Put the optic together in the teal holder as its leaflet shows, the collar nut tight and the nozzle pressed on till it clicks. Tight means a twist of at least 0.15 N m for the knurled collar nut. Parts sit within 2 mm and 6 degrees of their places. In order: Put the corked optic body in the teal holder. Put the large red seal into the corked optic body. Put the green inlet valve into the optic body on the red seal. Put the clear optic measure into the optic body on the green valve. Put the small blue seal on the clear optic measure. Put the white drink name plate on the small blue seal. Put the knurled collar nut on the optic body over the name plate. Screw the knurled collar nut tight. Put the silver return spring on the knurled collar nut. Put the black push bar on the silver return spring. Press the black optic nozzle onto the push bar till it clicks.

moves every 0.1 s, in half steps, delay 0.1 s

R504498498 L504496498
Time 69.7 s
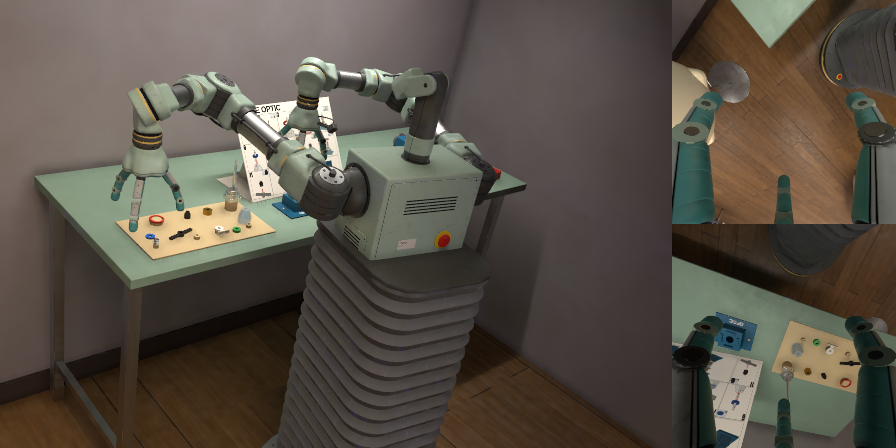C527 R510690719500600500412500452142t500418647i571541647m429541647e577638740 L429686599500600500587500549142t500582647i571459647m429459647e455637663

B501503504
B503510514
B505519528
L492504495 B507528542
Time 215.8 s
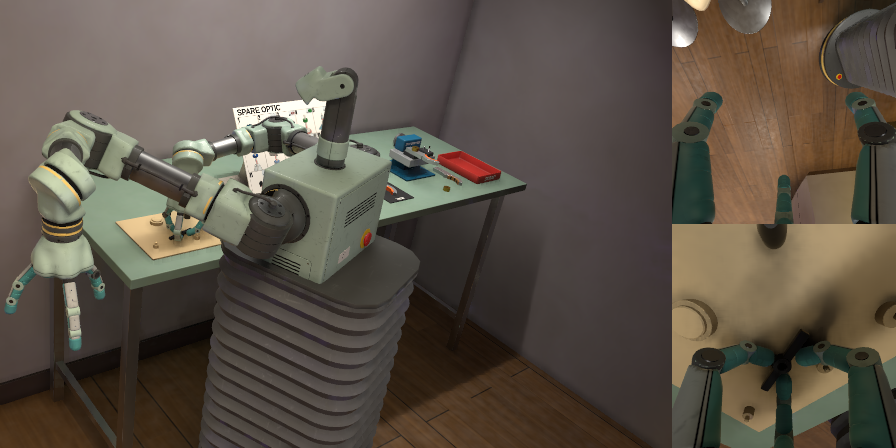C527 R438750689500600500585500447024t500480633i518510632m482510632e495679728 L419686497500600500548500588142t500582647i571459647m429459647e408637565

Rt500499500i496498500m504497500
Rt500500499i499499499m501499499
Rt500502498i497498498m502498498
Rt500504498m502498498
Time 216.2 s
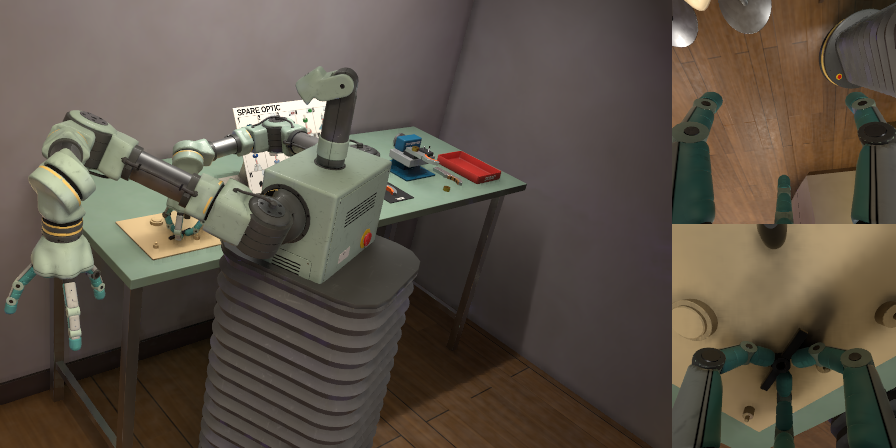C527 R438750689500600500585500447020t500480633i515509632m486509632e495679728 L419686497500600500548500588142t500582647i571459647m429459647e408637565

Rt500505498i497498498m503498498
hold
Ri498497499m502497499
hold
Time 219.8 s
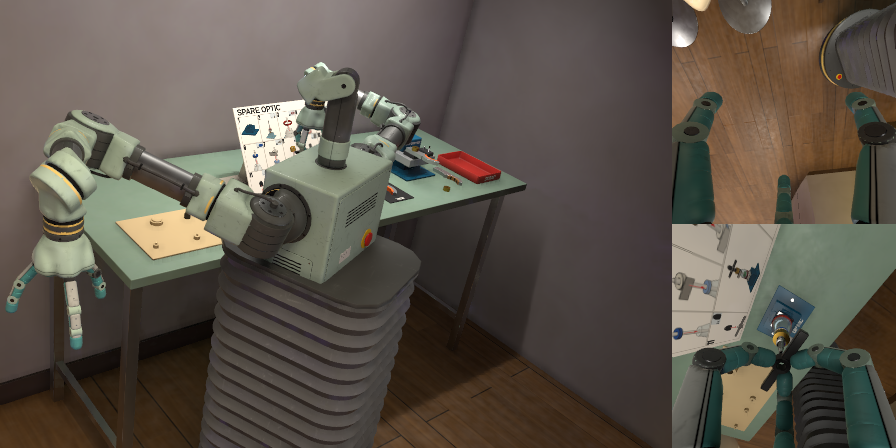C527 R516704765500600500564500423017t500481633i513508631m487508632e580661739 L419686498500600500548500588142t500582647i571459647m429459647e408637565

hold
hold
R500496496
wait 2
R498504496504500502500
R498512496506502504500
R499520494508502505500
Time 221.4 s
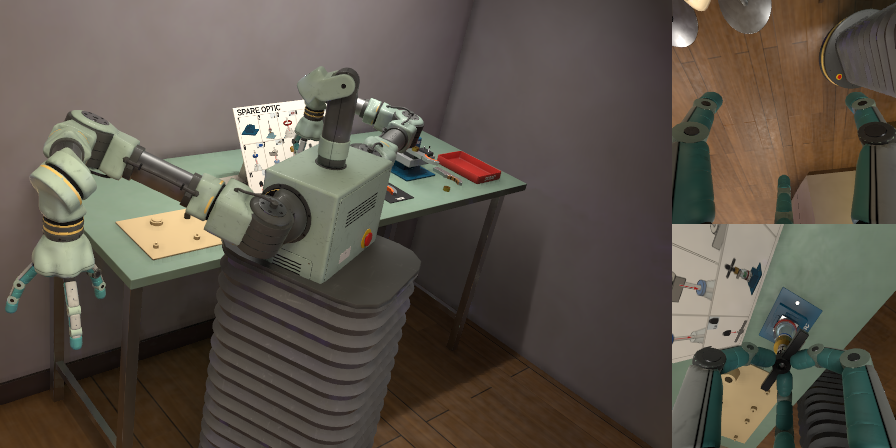C527 R516712764497600505563506423017t500481633i513508631m487508631e584664738 L419686498500600500548500588142t500582647i571459647m429459647e408637565

hold
hold
hold
R502498496
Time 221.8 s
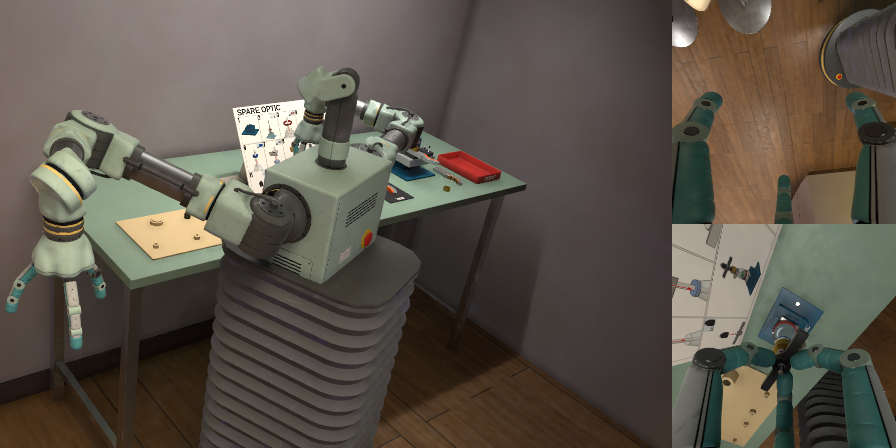C527 R516714764497600505563506422017t500481633i513508631m487508631e584664738 L419686498500600500548500588142t500582647i571459647m429459647e408637565

hold
Rt500503499i498498499m502498499
Rt500501500i499499500m501499500
Rt500499500i501500500m499500500
Rt500498500i502501500m498501500
Rt500497500i503502500m497502500
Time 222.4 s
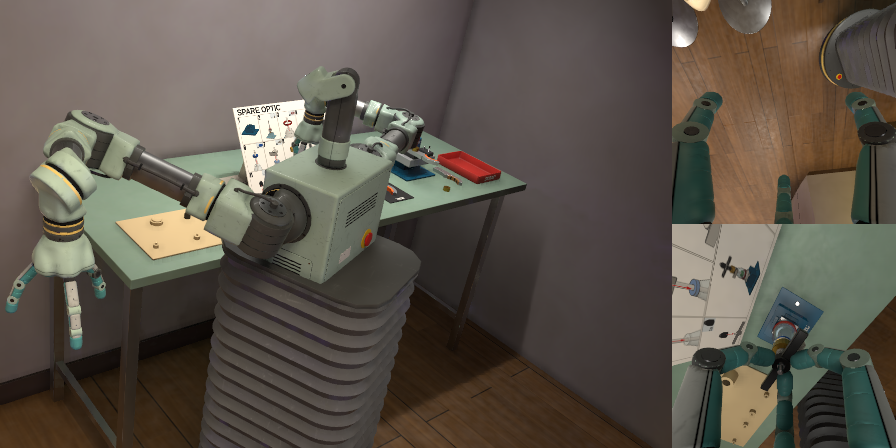C527 R516714764497600505563506422019t500480633i514509632m487509632e584664738 L419686498500600500548500588142t500582647i571459647m429459647e408637565

Rt500496500i504502500m496502500
Rt500494499i507503500m493504500
Rt500496500i506503501m493503501
Rt500498500i505502501
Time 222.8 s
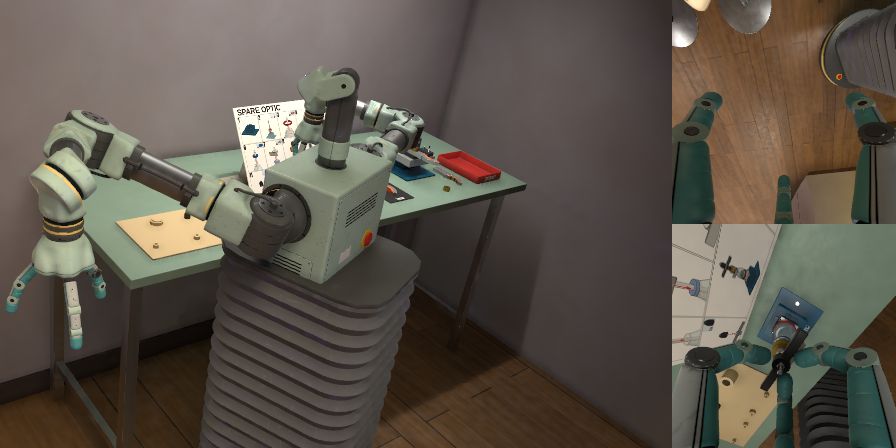C527 R516714764497600505563506422032t500474633i520512632m480512632e584664738 L419686498500600500548500588142t500582647i571459647m429459647e408637565

hold
hold
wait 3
R500476498
R496456496
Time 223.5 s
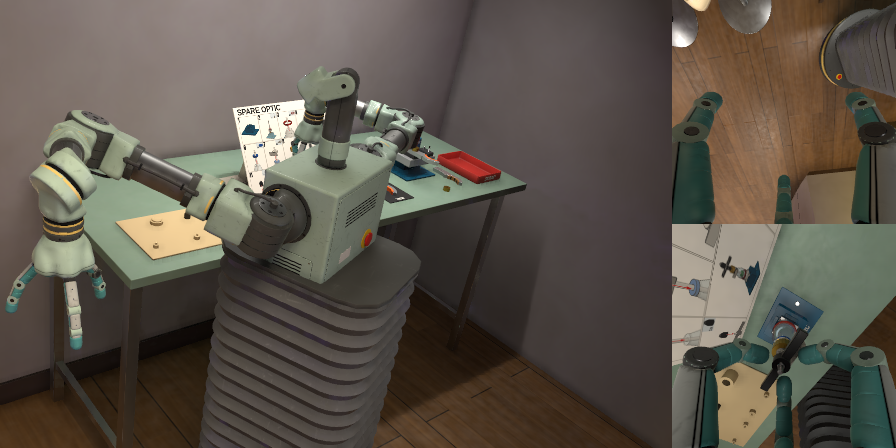C527 R516714764497600505563506422035t500474633i522513632m478513633e584664738 L419686498500600500548500588142t500582647i571459647m429459647e408637565

R475440484
R450440468
R422468451
R399500437498500498500e418470525
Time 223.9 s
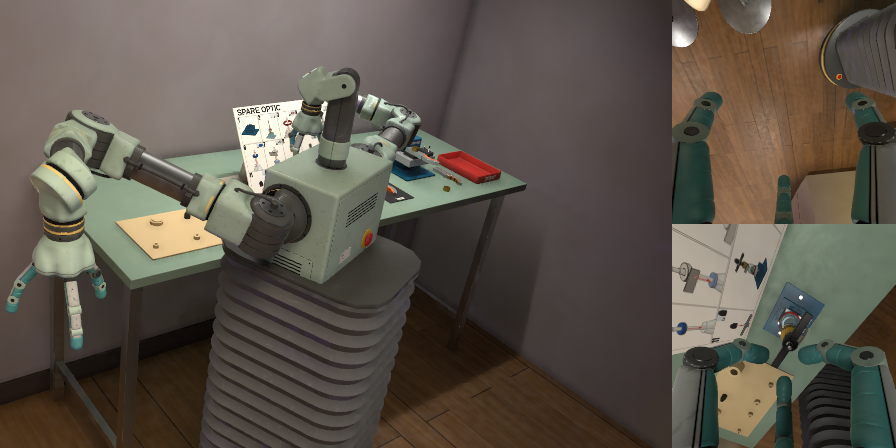C527 R509705760497600505563506422035t500474633i522513632m478513633e578661740 L419686498500600500548500588142t500582647i571459647m429459647e408637565

R387526430
R382536426
R380540426498500500500
R380542424496500500500
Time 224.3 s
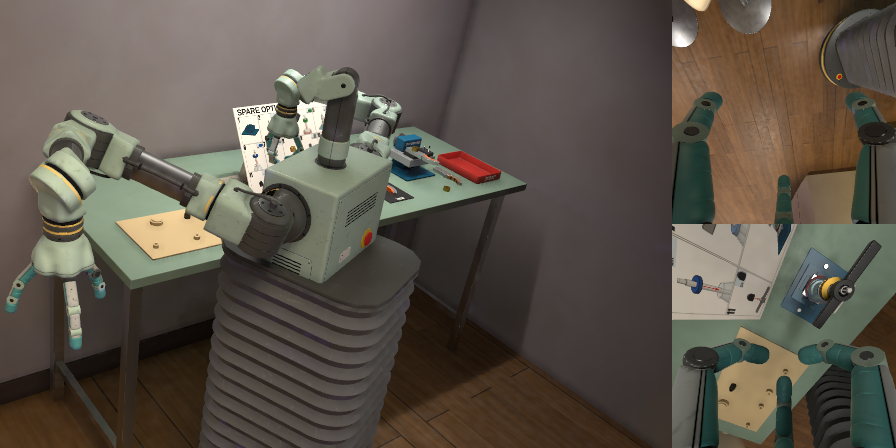C527 R491710750498600504563504422035t500474633i522513632m478513633e562658744 L419686498500600500548500588142t500582647i571459647m429459647e408637565

R380542424
R380542424
R380544426
R380544426498500500500
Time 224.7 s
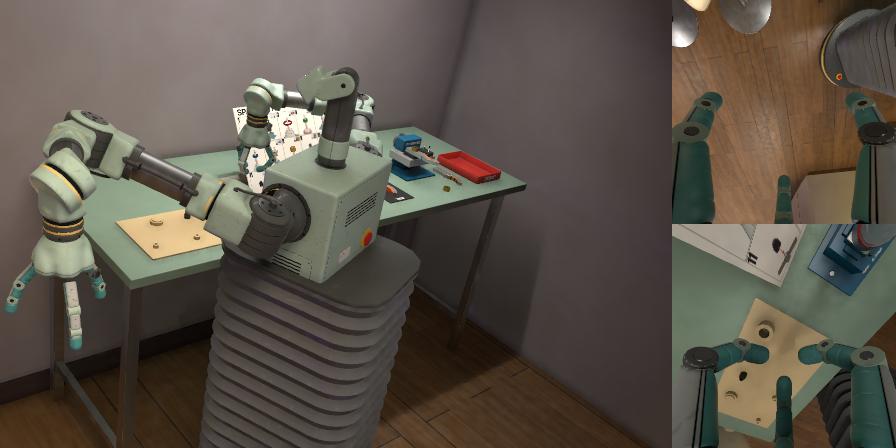C527 R471718738499600503563503422035t500474633i522513632m478513633e542659745 L419686497500600500548500588142t500582647i571459647m429459647e408637565

R380542426
R382542426498500500500
R382546426
R386552428498500502500
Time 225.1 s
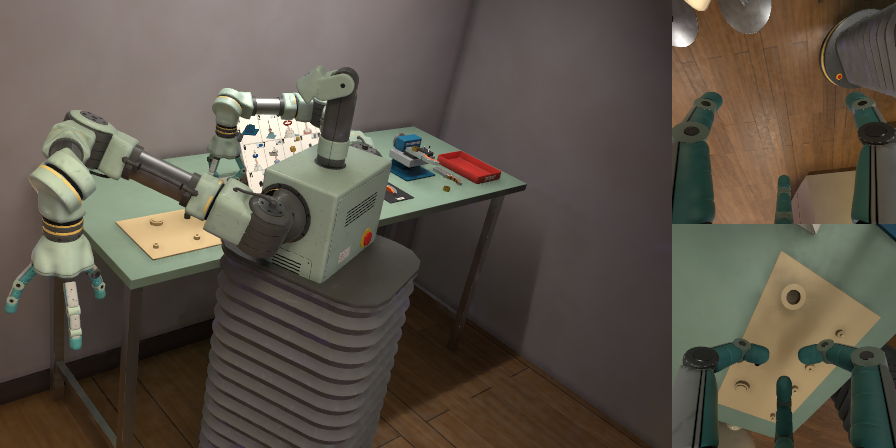C527 R452725726500600502563501422035t500474633i522513632m478513633e521662742 L419686497500600500548500588142t500582647i571459647m429459647e408637565

R403570440498500500500
R424584452498500500500
R452584470
R475570484
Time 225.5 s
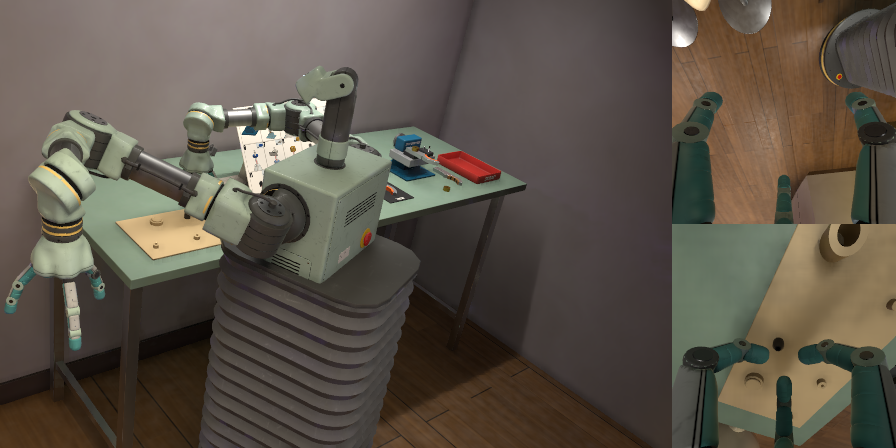C527 R438737718501600501563500422035t500474633i522513632m478513633e506670736 L419686497500600500548500588142t500582647i571459647m429459647e408637565

R493542493
R500520498
hold
hold
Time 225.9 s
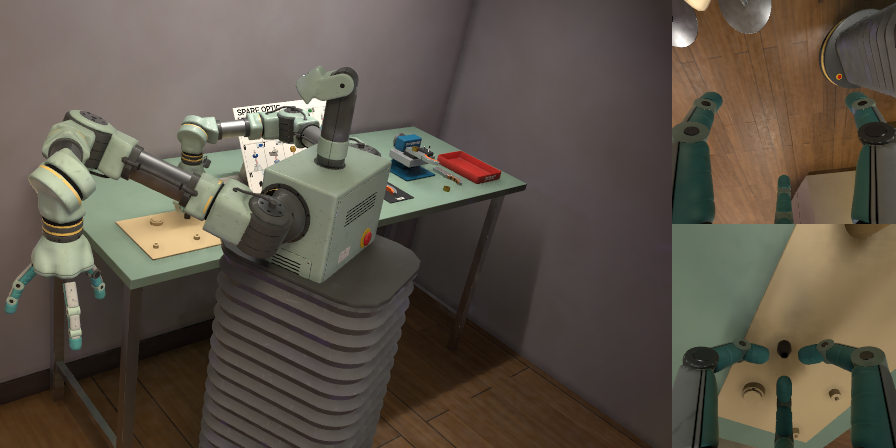C527 R436743717500600500563500422035t500474633i522513632m478513633e504673735 L419686497500600500548500588142t500582647i571459647m429459647e408637565

hold
hold
hold
R504498500
hold
R504498502
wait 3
R502514500t500502500
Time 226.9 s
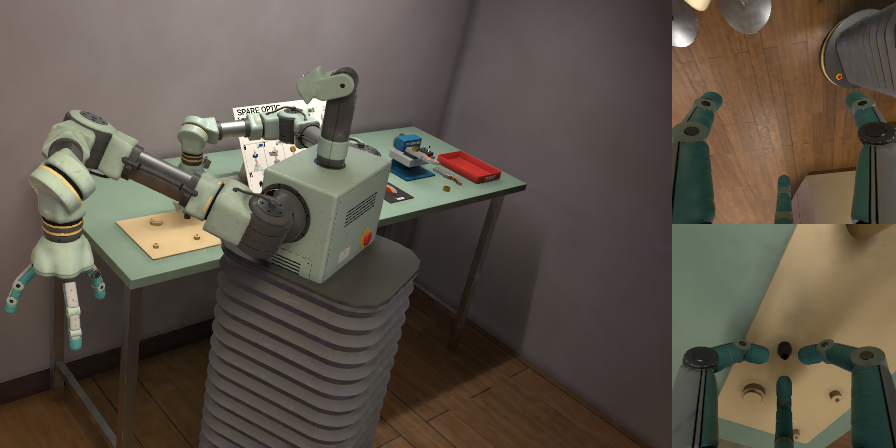C527 R436743717500600501563500422035t500474633i522513632m478513633e504673735 L419686497500600500548500588142t500582647i571459647m429459647e408637565

R502528502t500504499i497498499m503498499
R502536500t500503500i498499500m502499500
R502534500t500502498i497498498m503498498
R502524500t500499500i500500501m500500501
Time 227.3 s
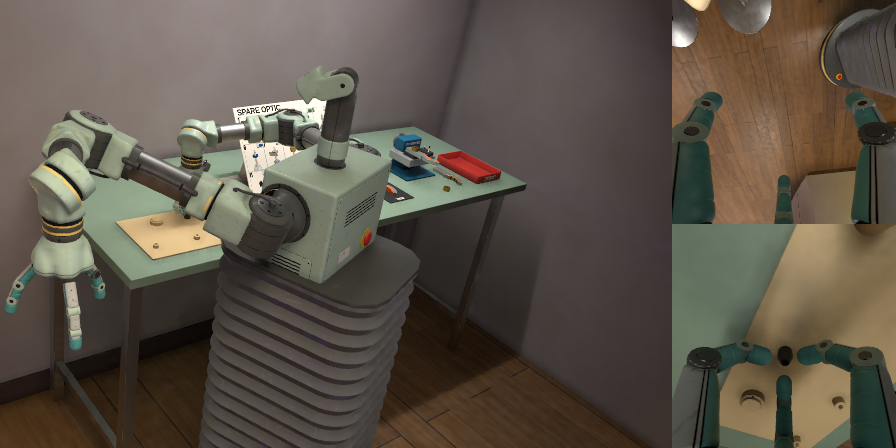C527 R436747718500600501563500422031t500477633i520512632m480512632e504676734 L419686497500600500548500588142t500582647i571459647m429459647e408637565

Rt500501499i497498499m503498499
Rt500504498i494497497m506496497
Rt500500501i500500501m500500501
Rm498501501
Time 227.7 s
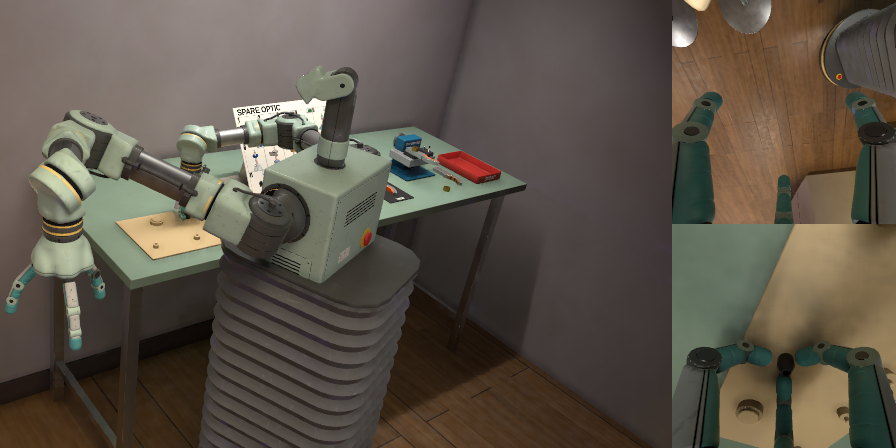C527 R436750718500600501563500422023t500479631i517509630m484509631e504677734 L419686497500600500548500588142t500582647i571459647m429459647e408637565

hold
Rt500504501i497498501m503498501
Rt500506500
Ri495497500
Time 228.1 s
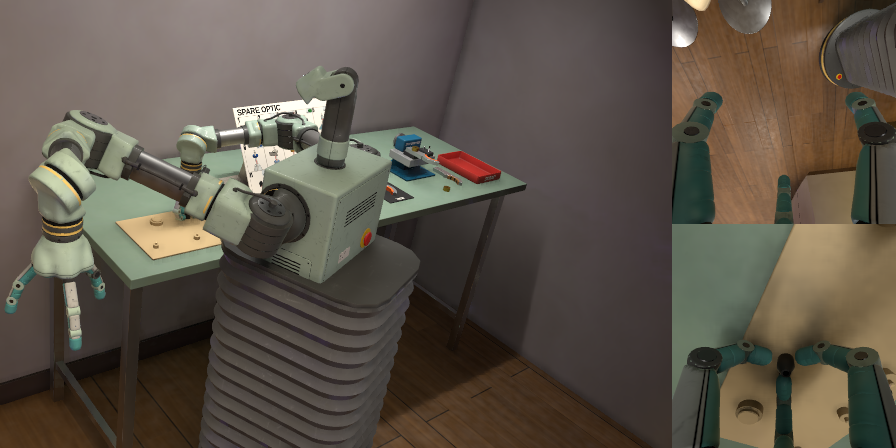C527 R436750718500600501563500422025t500479633i518510633m482510633e504677734 L419686497500600500548500588142t500582647i571459647m429459647e408637565

Rt500505500i495497500m505497500
Rt500504500i495497500m505497500
Rt500504500i495497500m505497500
Rt500500498i497499497m503499497
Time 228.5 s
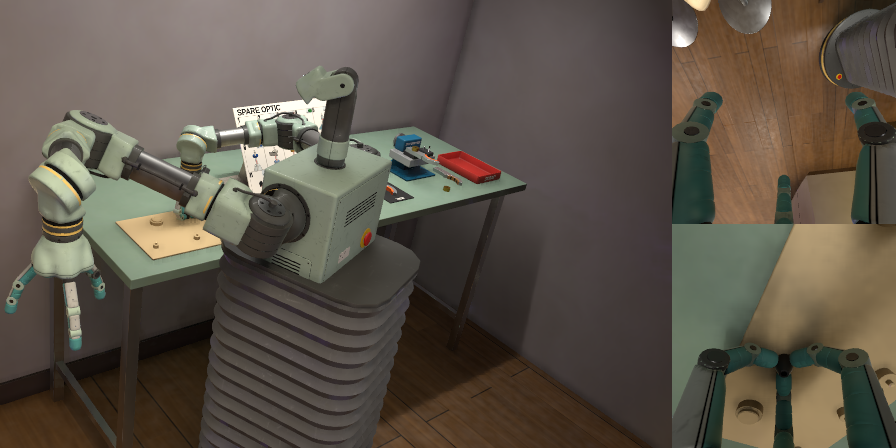C527 R436750718500600501563500422016t500484633i514508634m486508634e504677734 L419686497500600500548500588142t500582647i571459647m429459647e408637565

Rt500502497i494497495m505497495
Ri494497494m506497494
Rt500503498i495497496m505497496
Rm505498497
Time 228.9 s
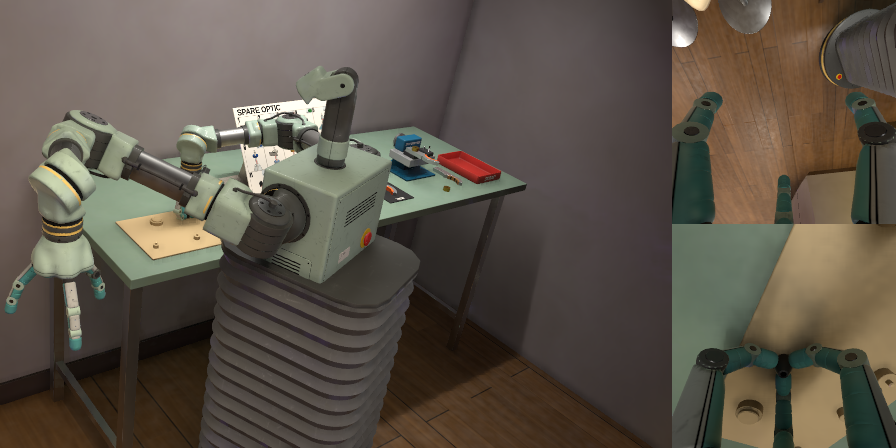C527 R436750718500600501563500422014t500484632i513507632m487507632e504677734 L419686497500600500548500588142t500582647i571459647m429459647e408637565

hold
hold
R502486498t500506497i492496495m508496495
R502474500t500509494i487493491m513493491
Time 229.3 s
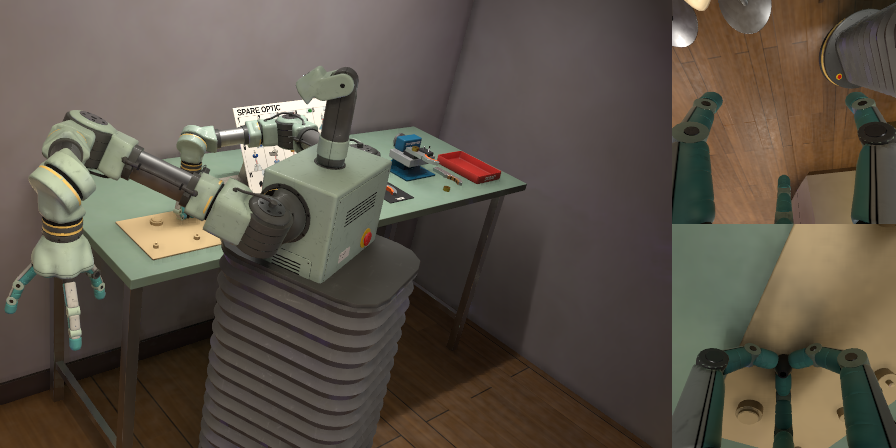C527 R436750718500600501563500422014t500484632i513507632m487507632e504677734 L419686497500600500548500588142t500582647i571459647m429459647e408637565

R504452500t500510494i487493490
R510432503t500509494
R523410512
R540396521498500500500
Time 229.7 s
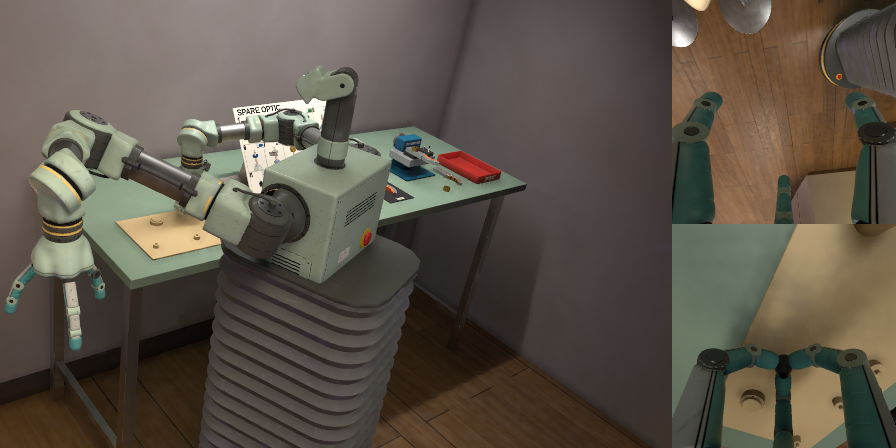C527 R437742718500600501563500422013t500485631i512507632m487507632e505672735 L419686497500600500548500588142t500582647i571459647m429459647e408637565

R563398537
R584408547
R602424559
R611434563
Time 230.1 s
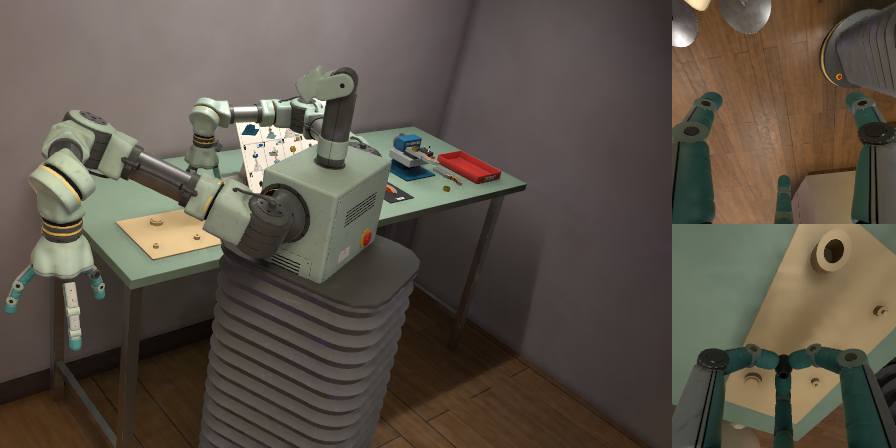C527 R446727724500600500563500422013t500485631i512507632m487507632e518663741 L419686497500600500548500588142t500582647i571459647m429459647e408637565

R615440564
R615442564
R615444564
R613444566
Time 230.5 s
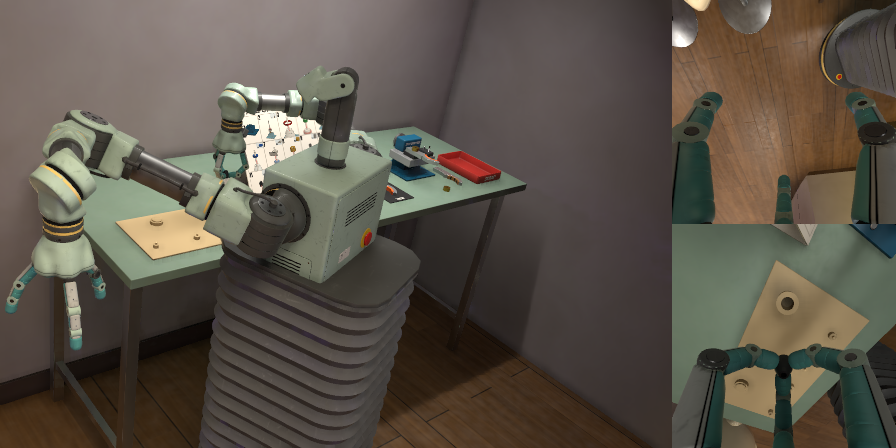C527 R464718734500600500563500422013t500485631i512507632m487507632e537658745 L419686497500600500548500588142t500582647i571459647m429459647e408637565

R615444566
R615444566
R615444564
R615448564
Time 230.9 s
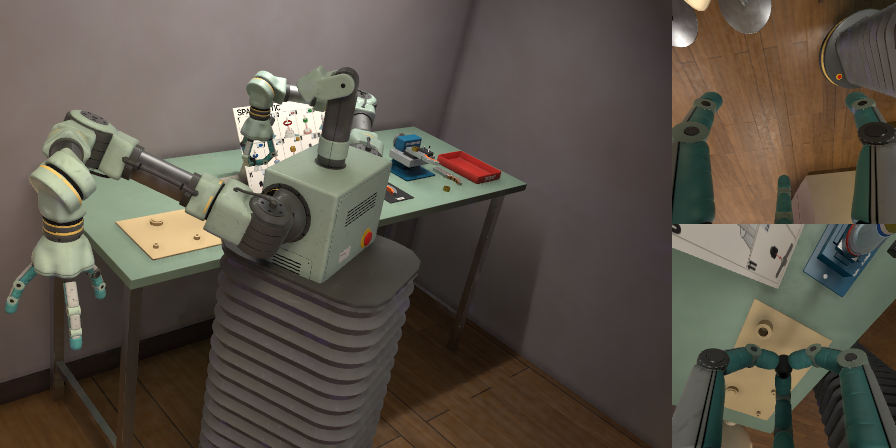C527 R482709745500600500563500422013t500485631i512507632m487507632e555656745 L419686497500600500548500588142t500582647i571459647m429459647e408637565

R617456564
R617468566
R615484566
R609498561
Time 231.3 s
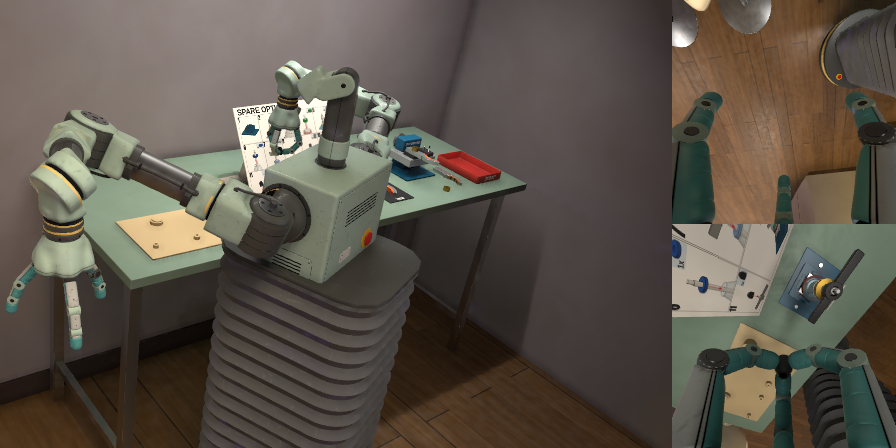C527 R501702756499600500563500422013t500485631i512507632m487507632e571657742 L419686497500600500548500588142t500582647i571459647m429459647e408637565

R590506550
R569506538
R540504521
hold
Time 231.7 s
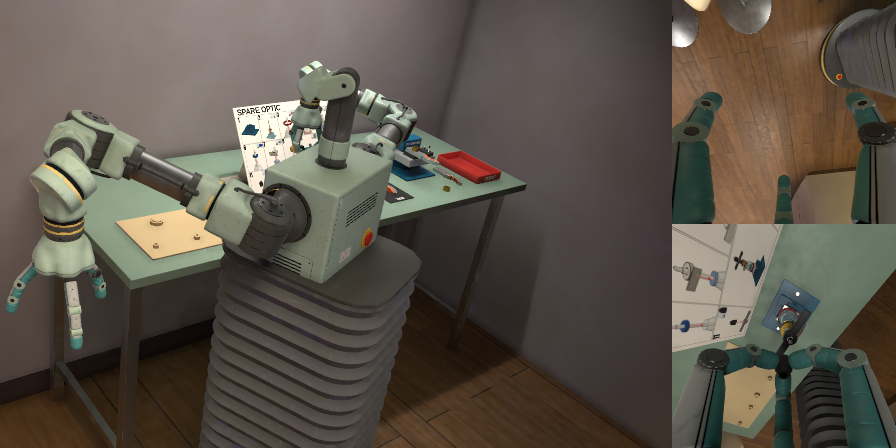C527 R514703764500600499563500422013t500485631i512507632m487507632e579661740 L419686498500600500548500588142t500582647i571459647m429459647e408637565

Ri488492491m514494491
hold
hold
hold
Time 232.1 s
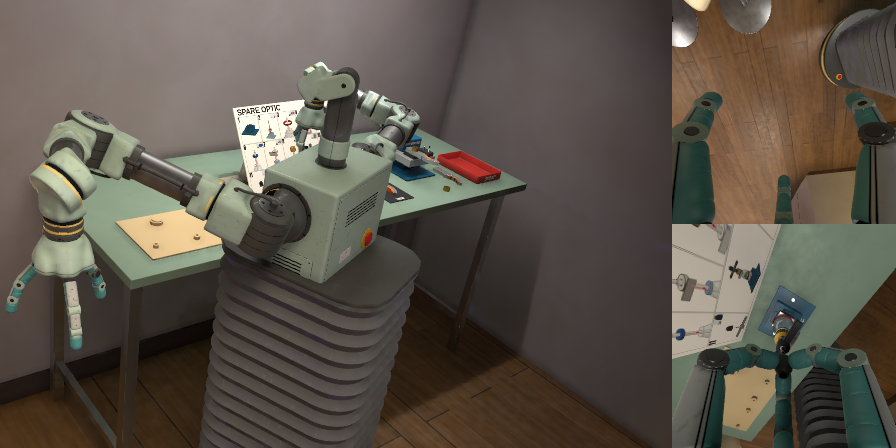C527 R516704765500600500563500422013t500485631i512507632m487507632e580661740 L419686498500600500548500588142t500582647i571459647m429459647e408637565

R502496498
R502498498
R502506498
R500516498
R500520496
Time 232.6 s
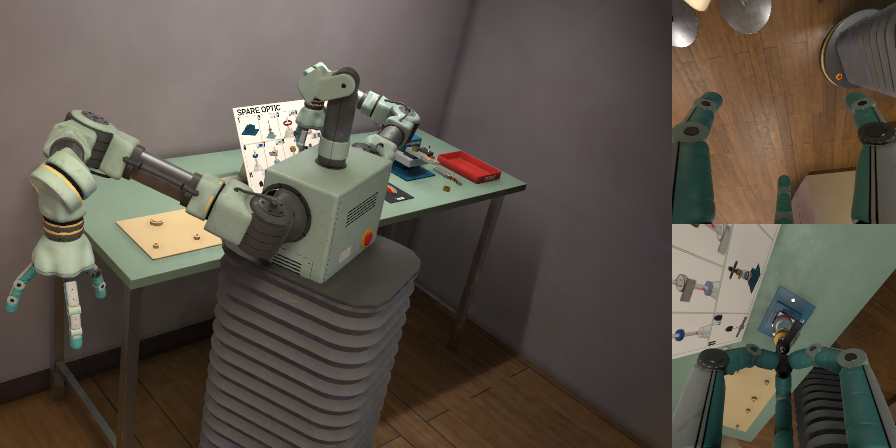C527 R516705765500600500563500422013t500485631i512507632m487507632e580661740 L419686498500600500548500588142t500582647i571459647m429459647e408637565

R500520498
R502518498
R502514498
R502512496
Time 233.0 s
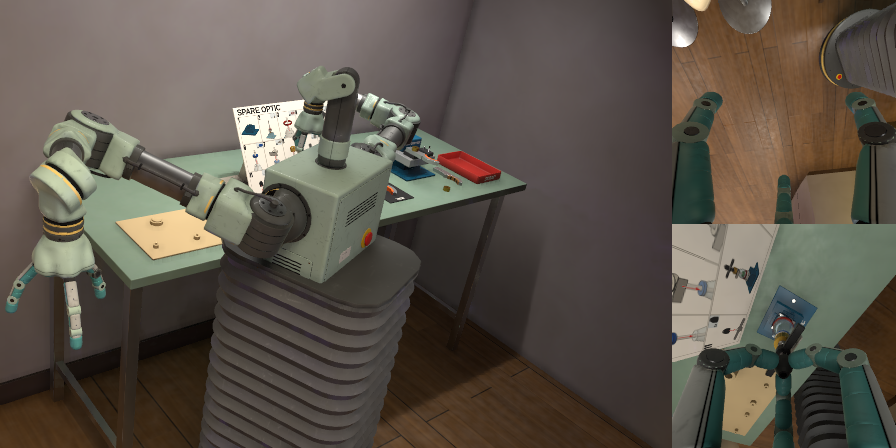C527 R516708765500600500563500422013t500485631i513507632m487507632e580662739 L419686498500600500548500588142t500582647i571459647m429459647e408637565

R500510498
R502510498
R502512498
R502516498
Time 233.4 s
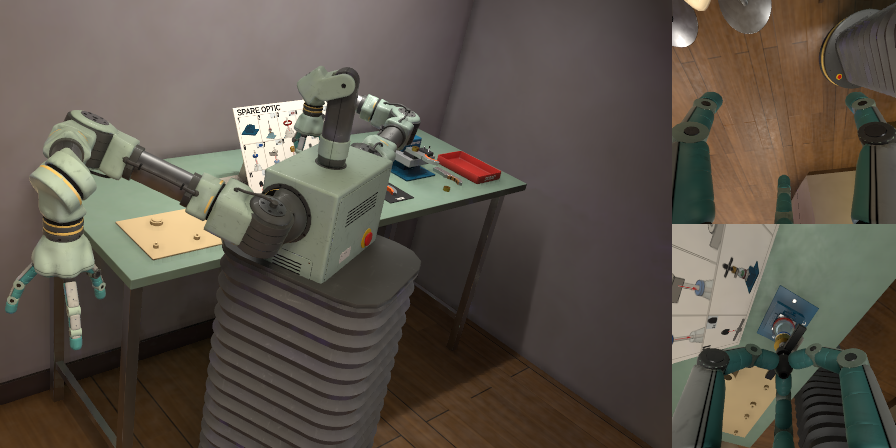C527 R516710765500600500563500422013t500485631i513507632m487507632e581662739 L419686497500600500548500588142t500582647i571459647m429459647e408637565

R502518498
R504520498
R504520498
hold
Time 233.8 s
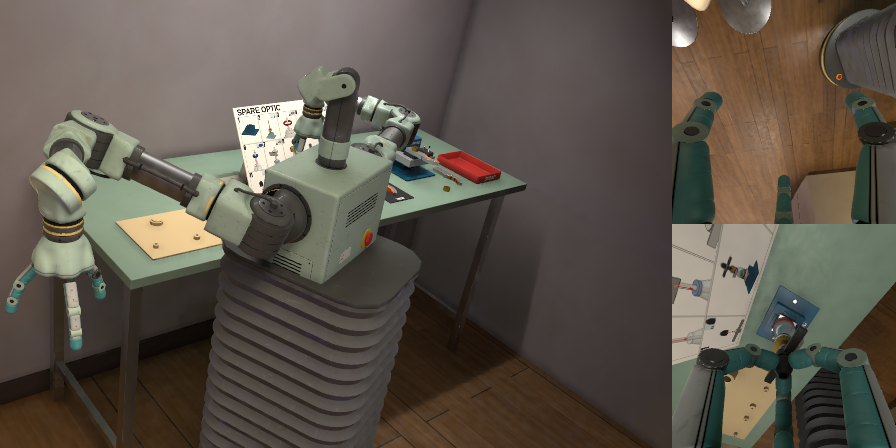C527 R516711765500600500563500422013t500485631i513507632m487507631e581662739 L419686497500600500548500588142t500582647i571459647m429459647e408637565

hold
hold
hold
hold
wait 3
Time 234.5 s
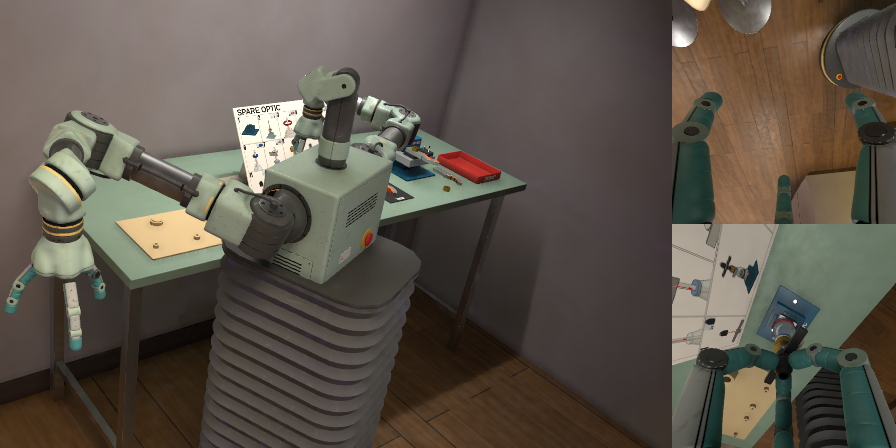C527 R516711765500600500563500422013t500485631i513507631m487507631e581662739 L419686497500600500548500588142t500582647i571459647m429459647e408637565

R504506498
R504500498
R504496498
R502492498
R502490498
hold
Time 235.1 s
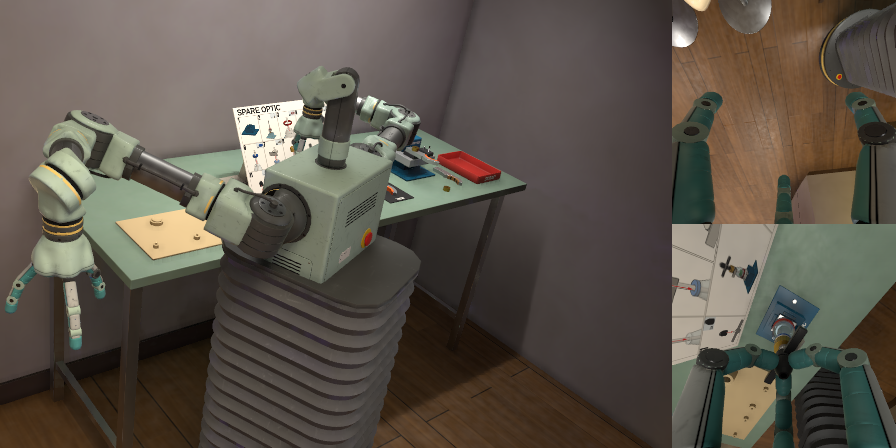C527 R516711765500600500563500422013t500485631i513507632m487507632e581662739 L419686498500600500548500588142t500582647i571459647m429459647e408637565

hold
hold
hold
hold
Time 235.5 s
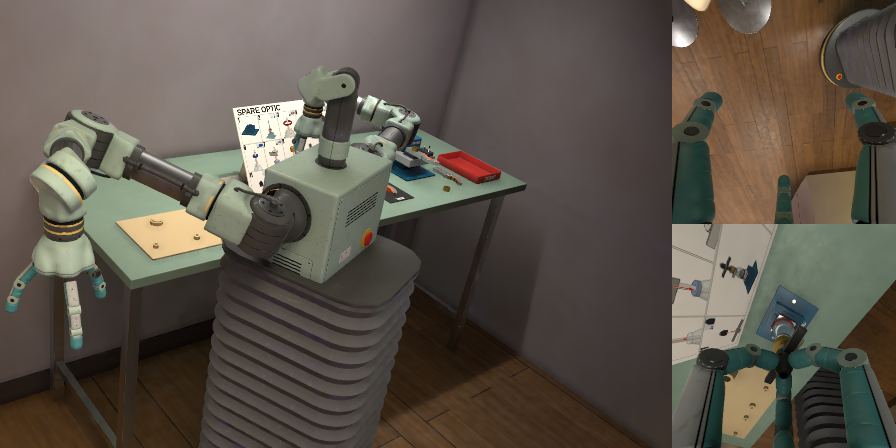C527 R516711765500600500563500422013t500485631i513507632m487507632e581662739 L419686498500600500548500588142t500582647i571459647m429459647e408637565

hold
R502500498
R502502498
hold
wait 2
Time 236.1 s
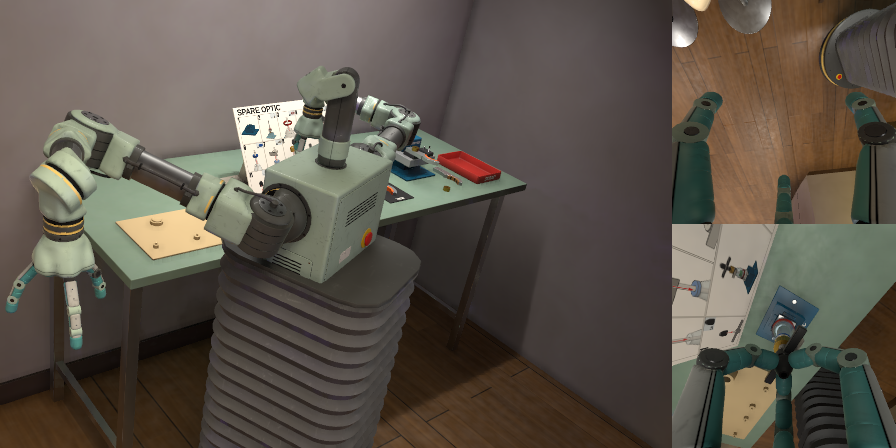C527 R516711765500600500563500422013t500485631i513507632m487507632e581662739 L419686498500600500548500588142t500582647i571459647m429459647e408637565

hold
Rt500508495i487492490m513493490
R502500496
hold
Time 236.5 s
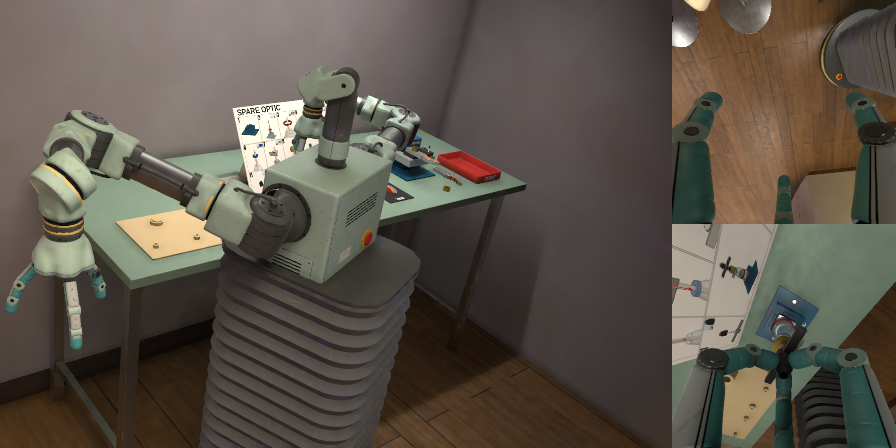C527 R516711765500600500563500422013t500485631i513506632m487507632e581662739 L419686498500600500548500588142t500582647i571459647m429459647e408637565

hold
hold
hold
Rt500506497i490494493m510494493
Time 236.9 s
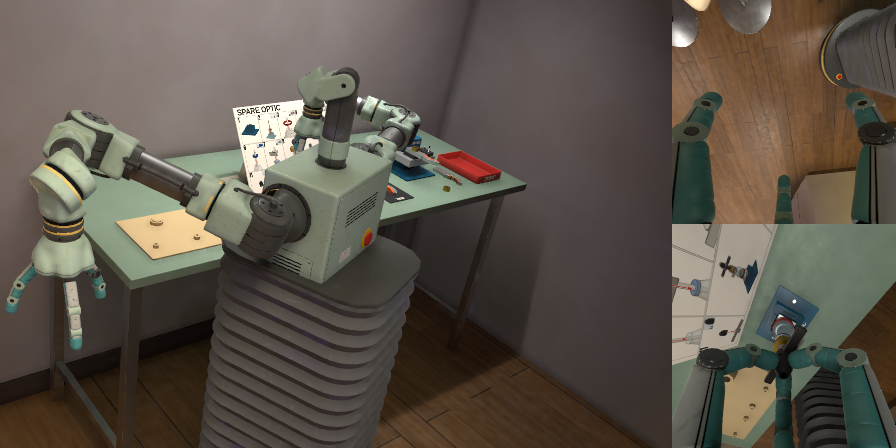C527 R516711765500600500563500422013t500485631i513506632m487507632e581662739 L419686497500600500548500588142t500582647i571459647m429459647e408637565

Rt500502499i496498498m504498498
Rt500499500i501500500m499500500
Rt500498500i502501500m498501500
Rt500497500i503502500m497502500
Rt500496500i504502500m497503500
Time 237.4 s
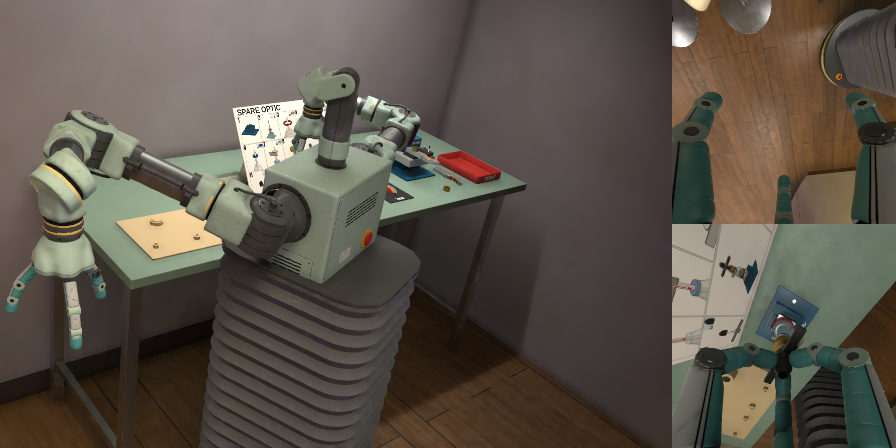C527 R516711765500600500563500422018t500482631i515507632m485508632e581662739 L419686498500600500548500588142t500582647i571459647m429459647e408637565

Rt500493501i505504500m495504500
Rt500495501
R500496496t500498501i503502501
Ri501501501m499501501
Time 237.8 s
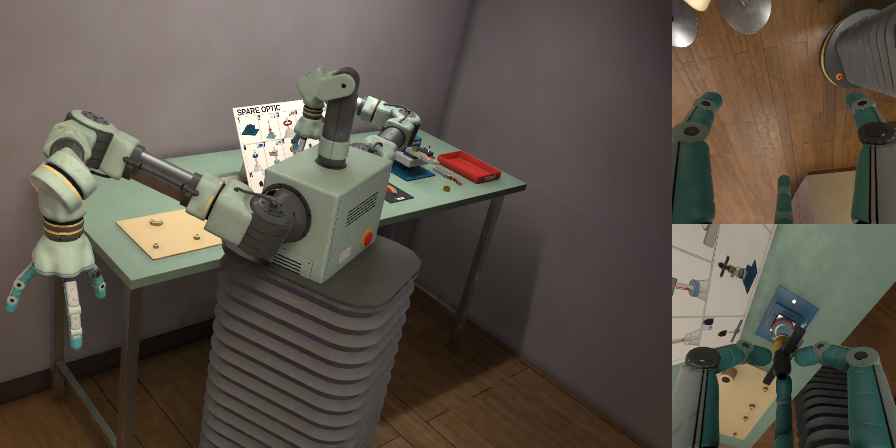C527 R516712765500600500563500422029t500477633i520511632m481511632e581662739 L419686498500600500548500588142t500582647i571459647m429459647e408637565

hold
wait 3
R502480498
R502458498
R504428494
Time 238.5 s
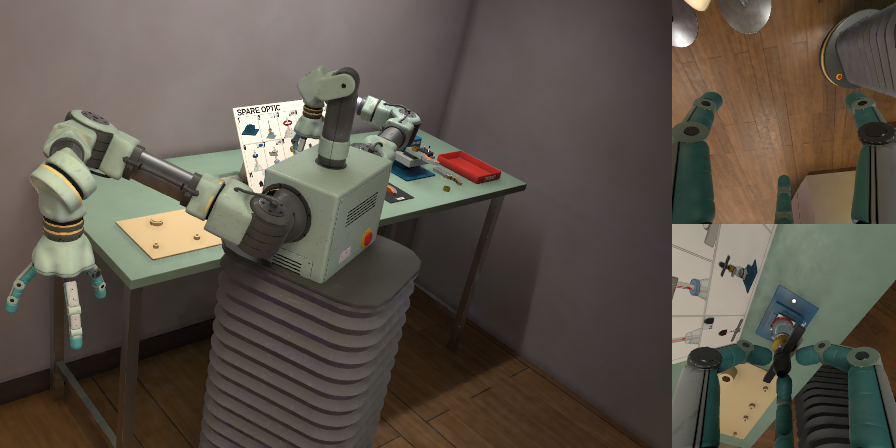C527 R516709764500600500563500422029t500477633i520511633m480512633e581662739 L419686498500600500548500588142t500582647i571459647m429459647e408637565

R509406489
R520400474
R531408460
R536428457
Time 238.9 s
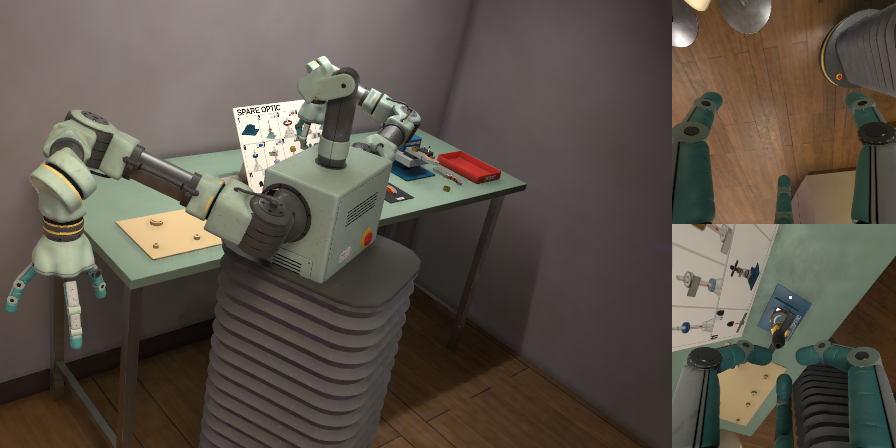C527 R518695762500600500563500422029t500477633i520511633m480512633e581660739 L419686498500600500548500588142t500582647i571459647m429459647e408637565

R531450460
R520470474
hold
hold
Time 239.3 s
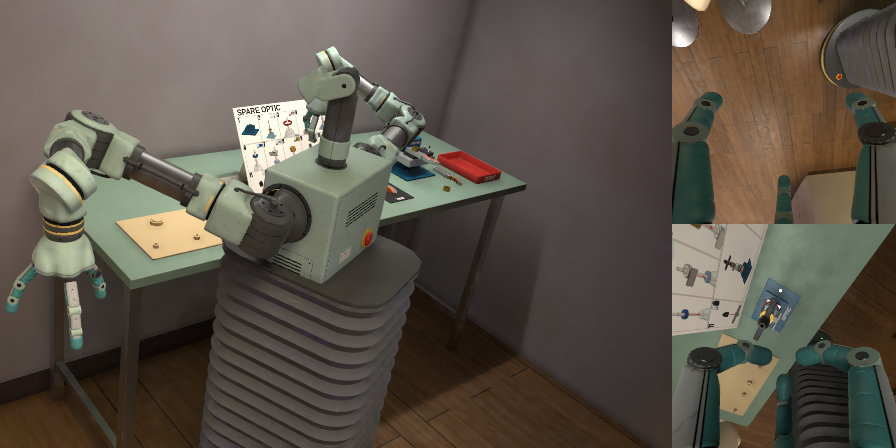C527 R522689757500600500563500422029t500477633i520511633m480512633e583660738 L419686497500600500548500588142t500582647i571459647m429459647e408637565

hold
hold
hold
hold
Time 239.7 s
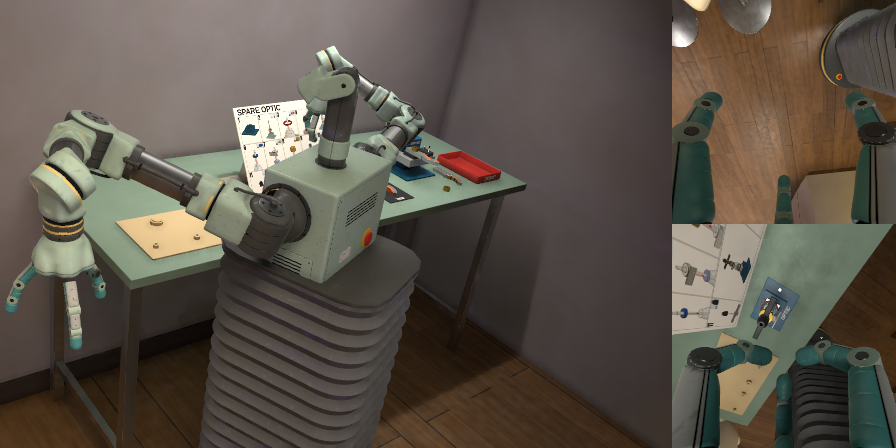C527 R522689757500600500563500422029t500477633i520511633m480512633e583660738 L419686498500600500548500588142t500582647i571459647m429459647e408637565

hold
hold
hold
hold
